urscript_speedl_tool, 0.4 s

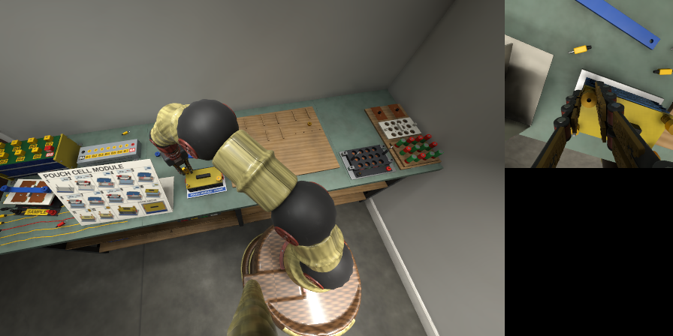R -319 844 411, 0 100 0, 82 0 57, 21. Camera 942, 0 89 45, 100 -1 0

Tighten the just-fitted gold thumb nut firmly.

speedl(in_tool([0.000, 0.000, 0.000, 0.01, 0.00, 2.10]), a=5)
rq_move(225)
